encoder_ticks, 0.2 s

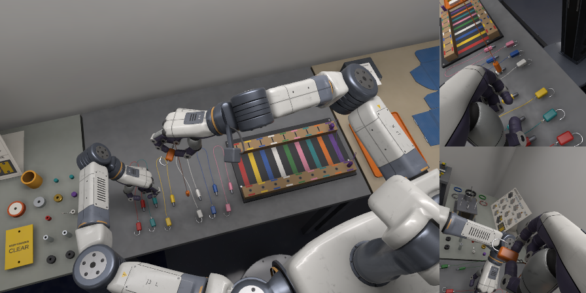R joints 100 0 -66 94 71 -62 48, 428 255 1265, 2 41 -91, 55 75 35, 4, tips 17 33 106, 18 59 108, 7 44 63, -11 43 56, -22 42 51. L joints 73 54 -84 66 119 -98 -87, 490 368 905, -30 11 -95, 25 97 3, 10, tips 17 -29 106, 17 -65 108, 7 -43 74, -10 -40 66, -21 -39 59. Torso joints 707. Base. Camera 87 291 1936, 41 -19 -89, -41 -91 0
3183,2043,1299,3113,2854,1338,2599,4,17,33,106,18,59,108,7,44,63,-11,43,56,-22,42,51,2883,2666,1097,2800,3399,936,1056,10,17,-29,106,17,-65,108,7,-43,74,-10,-40,66,-21,-39,59,707,0,0,2048

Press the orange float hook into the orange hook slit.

3186,2040,1298,3108,2855,1335,2594,0,18,37,104,19,53,104,7,45,63,-10,43,56,-21,41,51,2883,2666,1097,2800,3399,936,1055,10,17,-30,106,17,-64,108,7,-43,74,-10,-40,66,-22,-39,60,707,0,0,2048
